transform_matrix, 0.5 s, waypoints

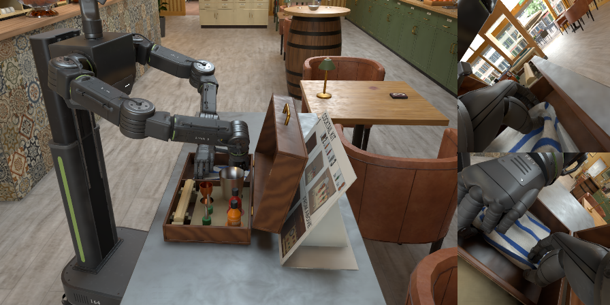R 600 -143 32, 3 -18 -98, -19 96 -18, 19, tips 13 24 104, 20 56 105, 5 56 105, -8 34 54, -18 34 47. L 488 -168 32, 5 -26 -97, -19 95 -26, 19, tips 13 -24 104, 20 -56 106, 5 -55 105, -9 -34 53, -18 -32 49. Base. Camera 886 -1213 694, -25 86 -45, 96 27 -1
right matrix: -0.980 -0.194 0.035 0.600 -0.197 0.963 -0.181 -0.143 0.002 -0.184 -0.983 0.032; gripper: 0.019; thumb: 0.013 0.024 0.104; index: 0.020 0.056 0.105; middle: 0.005 0.056 0.105; ring: -0.008 0.034 0.054; little: -0.018 0.034 0.047
left matrix: -0.980 -0.194 0.050 0.488 -0.200 0.945 -0.257 -0.168 0.002 -0.262 -0.965 0.032; gripper: 0.019; thumb: 0.013 -0.024 0.104; index: 0.020 -0.056 0.106; middle: 0.005 -0.055 0.105; ring: -0.009 -0.034 0.053; little: -0.018 -0.032 0.049
base: 0.000 0.000 0.000

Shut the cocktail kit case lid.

right matrix: -0.979 -0.200 0.033 0.599 -0.203 0.964 -0.173 -0.139 0.003 -0.176 -0.984 0.067; thumb: 0.012 0.023 0.104; index: 0.020 0.055 0.105; middle: 0.005 0.055 0.105; little: -0.018 0.034 0.049
left matrix: -0.979 -0.194 0.056 0.487 -0.202 0.947 -0.251 -0.162 -0.004 -0.257 -0.967 0.067; index: 0.020 -0.054 0.105; ring: -0.009 -0.034 0.056; little: -0.017 -0.032 0.050
